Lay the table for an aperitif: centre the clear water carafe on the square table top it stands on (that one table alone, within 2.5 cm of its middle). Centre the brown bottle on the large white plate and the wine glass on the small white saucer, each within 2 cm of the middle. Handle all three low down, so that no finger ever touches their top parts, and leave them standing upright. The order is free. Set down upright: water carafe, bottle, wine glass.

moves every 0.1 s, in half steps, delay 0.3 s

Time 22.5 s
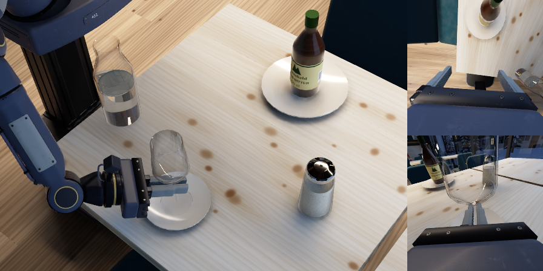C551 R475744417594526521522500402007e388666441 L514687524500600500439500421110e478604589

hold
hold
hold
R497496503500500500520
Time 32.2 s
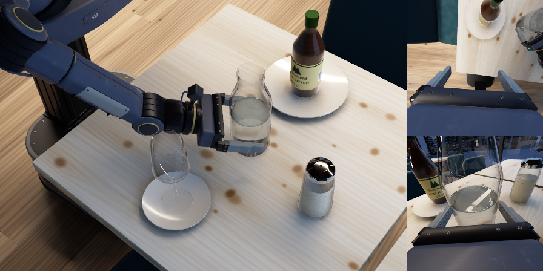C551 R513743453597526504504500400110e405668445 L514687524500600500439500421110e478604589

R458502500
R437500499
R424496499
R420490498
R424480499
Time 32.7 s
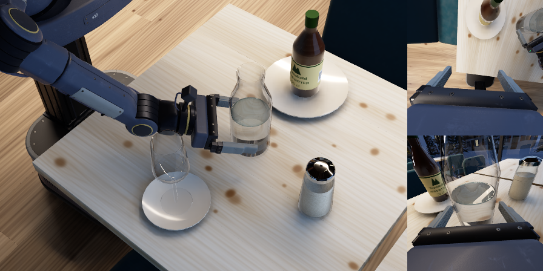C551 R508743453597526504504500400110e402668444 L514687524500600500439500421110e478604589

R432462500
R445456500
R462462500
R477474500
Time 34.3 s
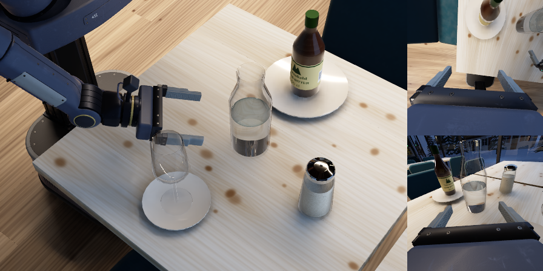C551 R483733451597526504504500400110e383653443 L514687524500600500439500421110e478604589

hold
hold
hold
hold
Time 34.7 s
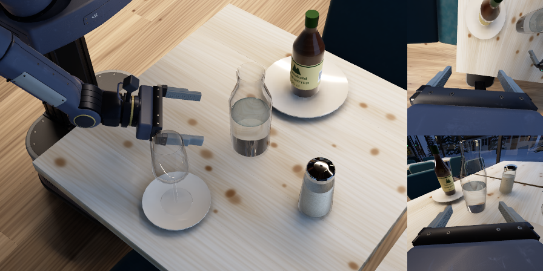C551 R483733451597526504504500400110e383653443 L514687524500600500439500421110e478604589

done
